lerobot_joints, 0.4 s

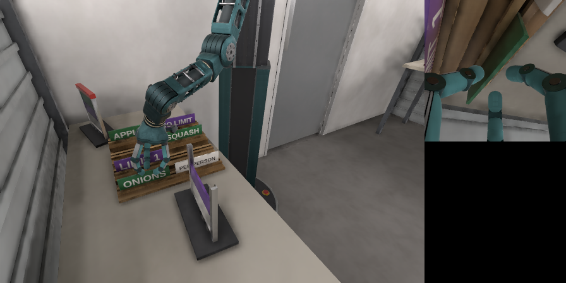R joints 27 24 58 -33 -85 -50, 474 -266 73, 32 -14 -94, 81 56 19, 31, tips 0 -24 153, 21 12 152, -21 12 152. Torso joints 838. Base. Camera 957 15 519, -82 -13 -56, -15 99 -1
{"j1.pos": 27.2, "j2.pos": 23.8, "j3.pos": 58.2, "j4.pos": -32.9, "j5.pos": -85.1, "j6.pos": -50.1, "grip.pos": 21, "thumb_x.pos": 0.0, "thumb_y.pos": -24.4, "thumb_z.pos": 152.8, "index_x.pos": 20.5, "index_y.pos": 11.8, "index_z.pos": 152.4, "middle_x.pos": -20.6, "middle_y.pos": 11.9, "middle_z.pos": 152.4, "t1.pos": 837.6, "forward.pos": 0.0, "left.pos": 0.0, "turn_left.pos": 0.0}

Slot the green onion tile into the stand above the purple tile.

{"j1.pos": 27.2, "j2.pos": 28.7, "j3.pos": 45.4, "j4.pos": -32.8, "j5.pos": -80.9, "j6.pos": -47.4, "grip.pos": 21, "thumb_x.pos": 0.0, "thumb_y.pos": -24.3, "thumb_z.pos": 152.8, "index_x.pos": 20.7, "index_y.pos": 12.2, "index_z.pos": 152.5, "middle_x.pos": -20.8, "middle_y.pos": 12.2, "middle_z.pos": 152.5, "t1.pos": 837.6, "forward.pos": -0.2, "left.pos": 0.0, "turn_left.pos": 0.0}
